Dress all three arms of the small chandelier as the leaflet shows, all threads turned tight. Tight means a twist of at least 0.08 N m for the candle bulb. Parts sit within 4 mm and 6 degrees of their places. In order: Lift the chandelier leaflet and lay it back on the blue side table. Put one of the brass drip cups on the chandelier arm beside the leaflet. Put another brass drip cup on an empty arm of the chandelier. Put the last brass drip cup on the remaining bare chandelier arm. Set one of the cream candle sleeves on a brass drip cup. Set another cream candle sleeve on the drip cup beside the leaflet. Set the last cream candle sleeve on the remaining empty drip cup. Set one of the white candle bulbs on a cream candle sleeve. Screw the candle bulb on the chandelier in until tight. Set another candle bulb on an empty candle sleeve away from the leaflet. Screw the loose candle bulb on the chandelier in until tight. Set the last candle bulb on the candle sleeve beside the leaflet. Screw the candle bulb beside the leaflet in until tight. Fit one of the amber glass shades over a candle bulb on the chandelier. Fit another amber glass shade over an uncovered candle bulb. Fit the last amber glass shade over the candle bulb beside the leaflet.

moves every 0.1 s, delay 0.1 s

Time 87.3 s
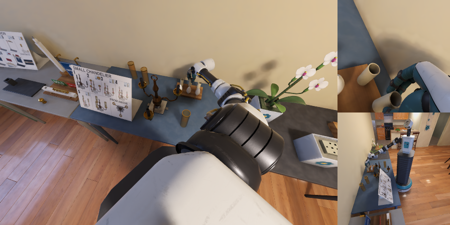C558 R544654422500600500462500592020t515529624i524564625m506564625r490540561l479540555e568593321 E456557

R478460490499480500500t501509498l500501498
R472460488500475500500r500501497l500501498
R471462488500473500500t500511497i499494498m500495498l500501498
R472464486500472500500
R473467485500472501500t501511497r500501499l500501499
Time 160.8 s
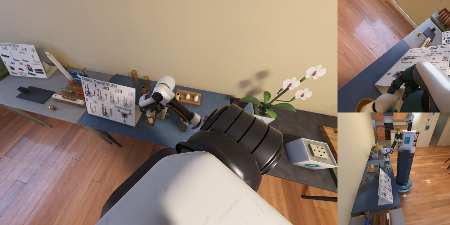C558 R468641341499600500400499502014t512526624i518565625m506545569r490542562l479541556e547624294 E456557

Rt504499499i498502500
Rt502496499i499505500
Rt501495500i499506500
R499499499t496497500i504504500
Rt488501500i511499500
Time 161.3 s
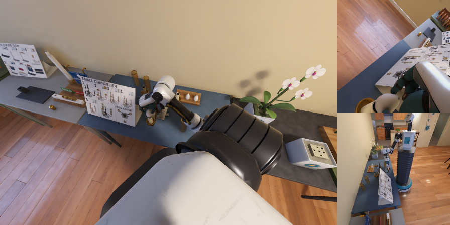C558 R468641341499600500400499502021t516521624i515571625m506545569r490542562l479541556e547624294 E456557

Rt482506500i516494500
Rt484509500i514492500
Rt493509500i507491500
Rt503511500i498490499
Rt509512499i493487497
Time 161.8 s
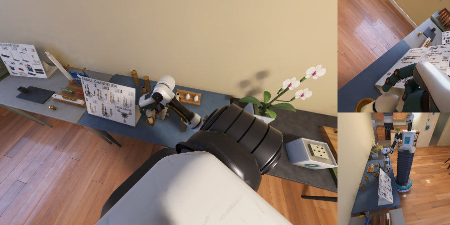C558 R468641341499600500400499502010t496529624i533563626m506545569r490542562l479541556e547624294 E456557

Rt511508500
Ri494492497
Rt511506499i494493497
Rt511506499i493493497
Rt513507498i493493497
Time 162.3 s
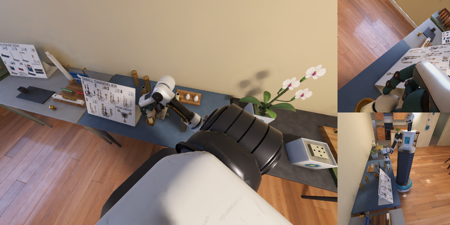C558 R468641341499600500400499502006t501532624i529560625m506545569r490542562l479541556e547624294 E456557

Rt513508497i492492496
Rt513510497i493491496
Rt512511496i494490496
Rt510513497i496489497
Rt505500500i496502500
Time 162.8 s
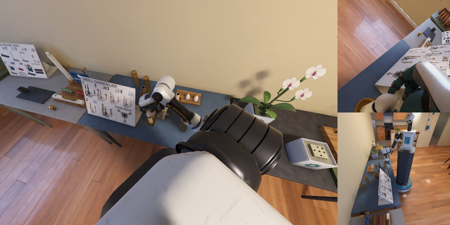C558 R468641341499600500400499502014t513526624i517565625m506545569r490542562l479541556e547624294 E456557

R499499498t503497500i498504500
Rt502496500i499506500
Rt499497500i501504500
Rt491499500i508501500
Rt484504500i515496500
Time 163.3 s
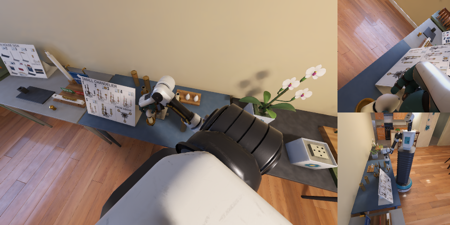C558 R468641341499600500400499502021t516522624i515571626m506545569r490542562l479541556e547624294 E456557

Rt483508500i517492500
Rt489509500i510492500
Rt499510499i501491499
Rt507512499i494488498
Rt510512498i492487496
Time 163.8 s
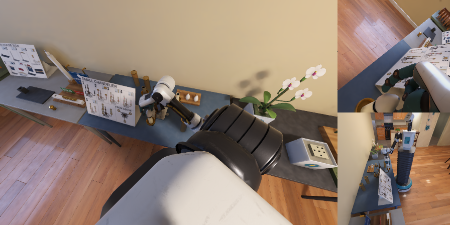C558 R468641341499600500400499502007t497531625i533561626m506545569r490542562l479541556e547624294 E456557

Rt511507500i494492498
Ri494493497
Rt512506499i494493497
Rt512507498i493493496
Rt514508497i493492496
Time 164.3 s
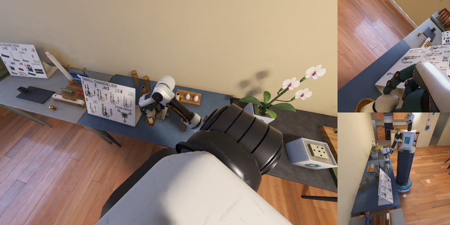C558 R468641341499600500400499502007t501531625i528561626m506545569r490542562l479541556e547624294 E456557

Rt514509497i493491496
Rt513511497i494490497
Rt511512497i494489497
Rt509513496i497489497
Rt504499499i498503500
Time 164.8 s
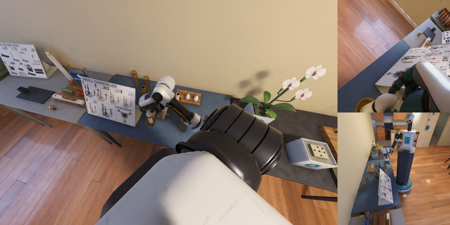C558 R468641341499600500400499502014t513525625i517565626m506545569r490542562l479541556e547624294 E456557

Rt502496500i499506500
Rt501495500
Rt495497500i505503500
Rt486501500i512498500
Rt482507500i517493500
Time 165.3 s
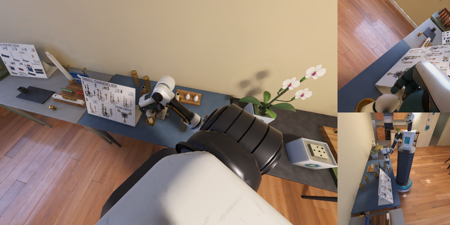C558 R468641341499600500400499502022t513521624i518571626m506545569r490542562l479541556e547624294 E456557

Rt485509500i513492500
Rt495510500i505491499
Rt505512499i497489498
R499499499t510513499i493487497
Rt511507500i494491498
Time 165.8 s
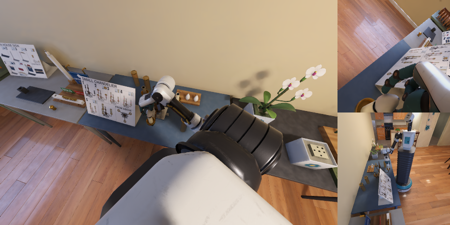C558 R468641341499600500400499502003t499533624i531558625m506545569r490542562l479541556e547624294 E456557

Ri494493498
Rt511506499i493493497
Rt512506498i493493496
Rt514507498i493493496
Rt514508497i492493496
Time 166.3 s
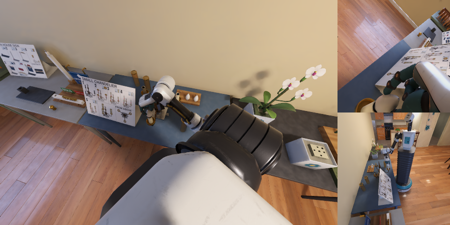C558 R468641341499600500400499502006t501531624i527560625m506545569r490542562l479541556e547624294 E456557

Rt515509498i492492497
Rt515510497i493491497
Rt514511497
Rt510510497i499490497
Rt509504499i500497499
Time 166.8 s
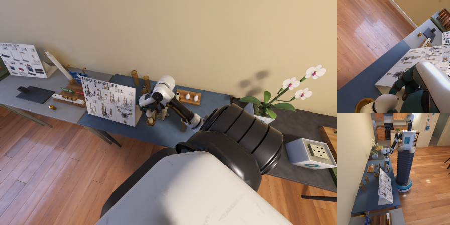C558 R468641342498600500400498502012t508527623i516564625m506545569r490542562l479541556e547624294 E456557

Rt509496500i499505500
Rt508494501i498507501
hold
Rt500497500i500503500
hold
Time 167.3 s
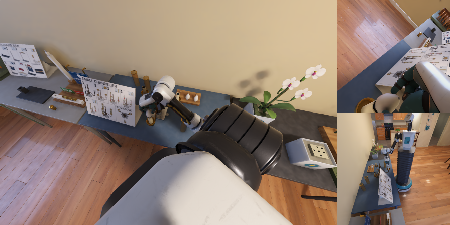C558 R468641341499600500400499502021t517522624i514570626m506545569r490542562l479541556e547624294 E456557

Rt498499500i501501500
Rt500501500
Rt500501501i500501500m500499504r500499503l500499501
Rt500501501r500498504l500498503
Rt500497501i500504500m500499504
R499492499500500499500t500495500i500505500
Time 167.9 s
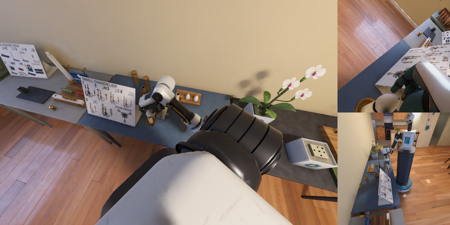C558 R468641341499600500400499502023t515521625i515573626m506543573r490540566l478539559e547624294 E456557

R499483499
R499469501500501499500
R500459503500503499500
R505459515500510499500
R510468528500520500500
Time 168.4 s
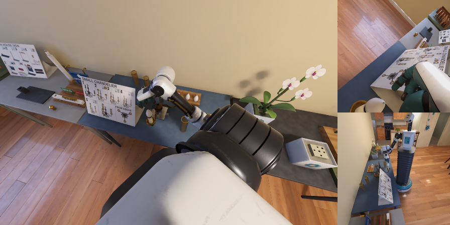C558 R469628343500600500400500506029t515516624i515577626m506543574r490540566l478539559e547621301 E456557

R513476536500526500500
R514480539500528500500
R514482539500528500500
R514483539501528500500
R514483538501528500500
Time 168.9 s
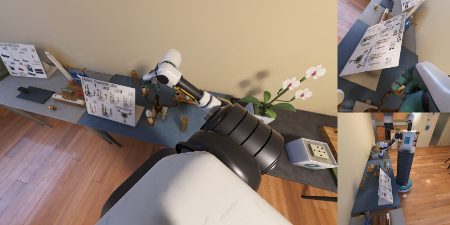C558 R477616362500600499414500551029t515516624i515577626m506543574r490540566l478539559e557608315 E456557

R515484538500528500500
R519489539500528499500
R524495538501528499500
R530503535501527499500
R535510532501526500500
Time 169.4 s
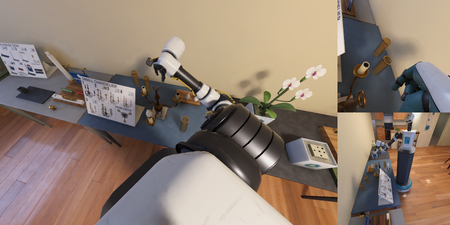C558 R490612385500600500455500589029t515516624i515577626m506543574r490540566l478539559e557602321 E456557

R538518527500523500500
R540524522500520500500
R539528517501517499500
R538530514501514499500
R538532511500512500500
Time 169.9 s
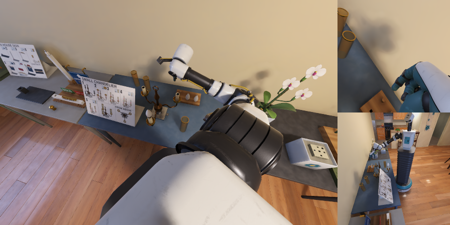C558 R508624396500600500487500599029t515516624i515577626m506543574r490540566l478539559e570594319 E456557

R538534509500510500500
R537535507501509500500
R536535506501508500500
R536536504500507500500
R536537503500506500500
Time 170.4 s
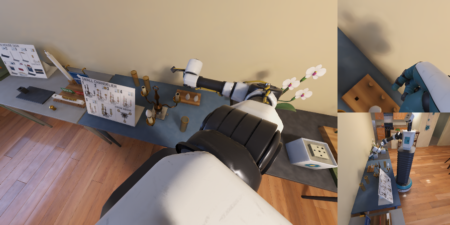C558 R529643401500600500504500600029t515516624i515577626m506543574r490540566l478539559e582582316 E456557

R535537502500505500500
R535537501500504499500
R534537500500504499500
R532535500501504500500
R525527500501503500500
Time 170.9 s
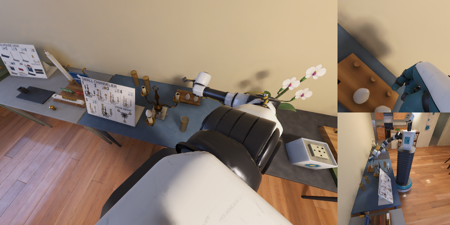C558 R549665402500600500513500599029t515516624i515577626m506543574r490540566l478539559e582592308 E456557

R518519499500502499500
R509510499
R502502500500501500500
hold
R499498499
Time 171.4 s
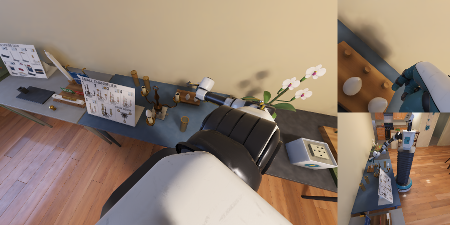C558 R555671402500600499515501599029t515516624i515577626m506543574r490540566l478539559e581595306 E456557

R499499499
R500504500
R501510502
R501517502
R500523502
R499522501
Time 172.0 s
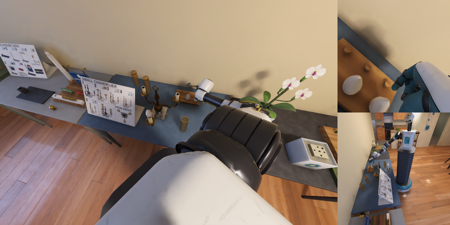C558 R555677403500600499515501599029t515516624i515577626m506543574r490540566l478539559e574603305 E456557

R498516499
R499507499
R499501499
hold
hold
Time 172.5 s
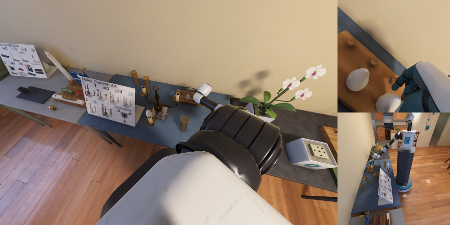C558 R555683403500600500515501599029t515516624i515577626m506543574r490540566l478539559e570607305 E456557

hold
hold
hold
R500498499
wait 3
Rt500507500i500495500
hold
Ri500495500
Rt500504500i500495500
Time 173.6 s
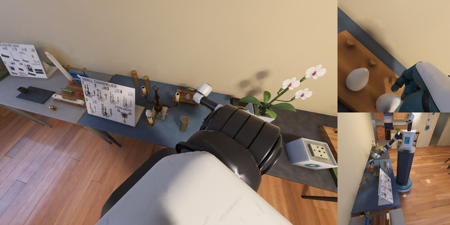C558 R555683403500600500515500599022t515521624i515573626m506543574r490540566l478539559e571606305 E456557

Rt500504500i500495500
Rt500504500i500494500
Rt500501500i500498500
Rt500505499i500495499m500500499
Rt500509497i501491497m500500497r500500497l501501498
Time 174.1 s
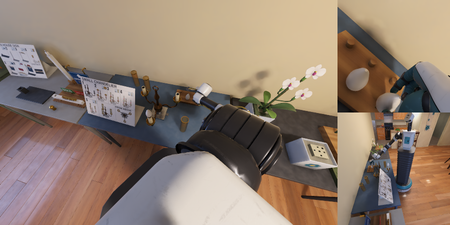C558 R555683403500600500515500599016t515525625i515568626m506543574r490540566l478539559e571606305 E456557

Rt500512497i501488497
R499496499m500500497r500500497l501500497
R499490499m500500497r500500497l500500498
R499481500501500500500t501512497m500500497r500500497l500500498
R498471499i502489497m500500497r500500497l500500498
R495463497500501500500
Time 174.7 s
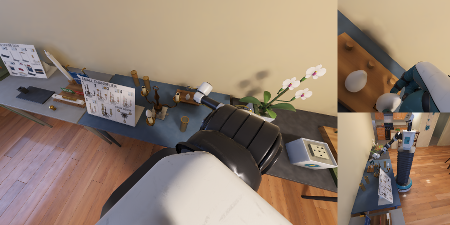C558 R555678403500600500516500599015t515526624i515567625m507543569r490540561l479540555e576601305 E456557

R488456495500502500500m500500497r500501497l500501498
R478453492500503500500
R469457487499504500500m500500497l500501498
R463462484499505500500m500501498r500501499l500501498
R460465483499505500500
